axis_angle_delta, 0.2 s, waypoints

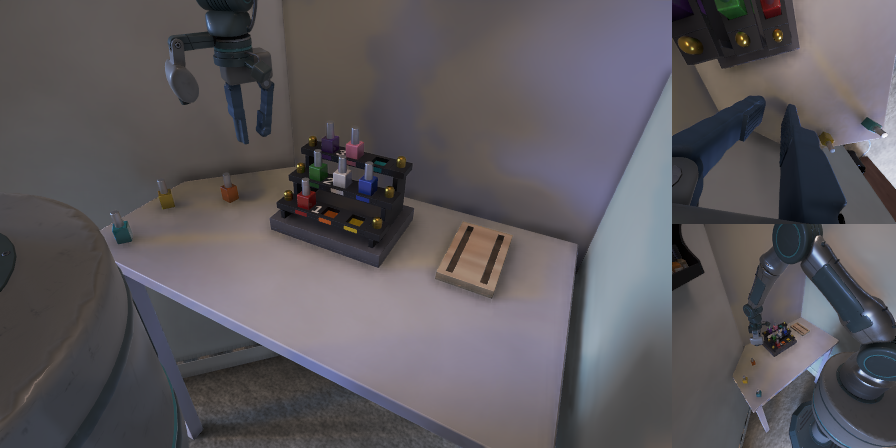R 580 106 167, 0 1 -100, -82 57 0, 25. Camera 7 -354 475, 73 35 -59, 42 -91 -1

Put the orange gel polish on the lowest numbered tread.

position: -0.4 4.3 -1.5; rotation: 0.00 0.01 1.00 15.5
